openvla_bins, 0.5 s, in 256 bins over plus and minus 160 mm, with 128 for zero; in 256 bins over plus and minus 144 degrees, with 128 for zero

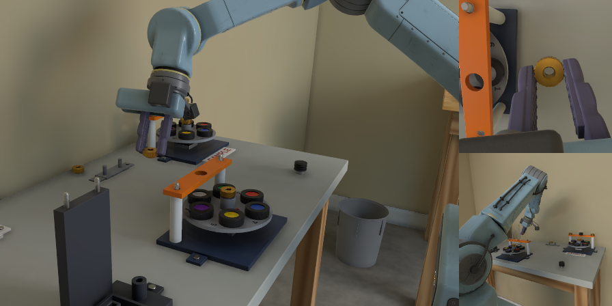R -114 -10 751, -15 98 -15, -98 -12 15, 22. Base. Camera 367, 5 -95 -32

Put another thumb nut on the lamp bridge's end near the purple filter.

163 150 80 129 105 120 45 128 128 128
